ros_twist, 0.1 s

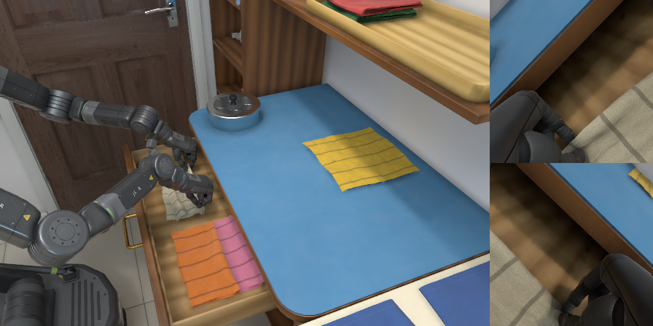R 599 -64 669, 3 0 -100, 99 17 3, 0, tips 15 40 124, 16 53 125, 6 45 63, -10 42 56, -22 42 51. L 599 127 668, 3 0 -100, -98 18 -3, 0, tips 15 -39 124, 16 -53 125, 6 -45 63, -10 -43 56, -22 -42 51. Base. Camera 474 -917 1470, 24 76 -61, 95 -32 -3

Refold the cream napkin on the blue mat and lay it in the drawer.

right_twist: {linear: {x: 0.000, y: 0.000, z: 0.000}, angular: {x: 0.00, y: 0.00, z: 0.00}}
right_gripper: {position: 0.015}
right_thumb: {thumb_x: 0.000, thumb_y: -0.200, thumb_z: 0.020}
right_index: {index_x: -0.010, index_y: 0.189, index_z: 0.021}
right_middle: {middle_x: 0.000, middle_y: -0.010, middle_z: 0.020}
right_ring: {ring_x: 0.000, ring_y: -0.030, ring_z: 0.010}
right_little: {little_x: 0.005, little_y: -0.005, little_z: 0.022}
left_twist: {linear: {x: 0.000, y: 0.000, z: 0.000}, angular: {x: 0.00, y: 0.00, z: 0.00}}
left_gripper: {position: 0.014}
left_thumb: {thumb_x: 0.000, thumb_y: 0.182, thumb_z: 0.021}
left_index: {index_x: -0.010, index_y: -0.189, index_z: 0.021}
left_middle: {middle_x: 0.000, middle_y: 0.030, middle_z: 0.030}
left_ring: {ring_x: 0.000, ring_y: 0.000, ring_z: 0.020}
left_little: {little_x: 0.004, little_y: 0.015, little_z: 0.042}
cmd_vel: {linear: {x: 0.000, y: 0.000}, angular: {z: 0.00}}
